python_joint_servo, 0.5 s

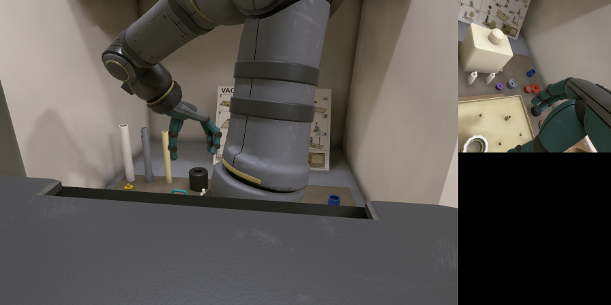R joints 59 15 106 120 -51 81 120, 366 125 281, 0 1 -100, 58 -81 0, 65, tips 12 0 104, 18 78 105, 4 78 105. Torso joints 574. Base. Camera -223 -25 541, 91 12 -40, 13 -99 0
arm.servo_j([1.024, 0.254, 1.857, 2.095, -0.882, 1.410, 2.098])
arm.gripper.move(0.065)
arm.move_thumb(0.012, 0.000, 0.104)
arm.move_index(0.018, 0.078, 0.105)
arm.move_middle(0.004, 0.078, 0.105)
torso.move(0.574)
base.move(0.000, 0.000, 0.000)

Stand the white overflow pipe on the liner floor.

arm.servo_j([1.025, 0.255, 1.861, 2.096, -0.882, 1.412, 2.100])
arm.move_index(0.018, 0.078, 0.106)
arm.move_middle(0.003, 0.078, 0.105)
base.move(0.000, 0.120, -0.001)
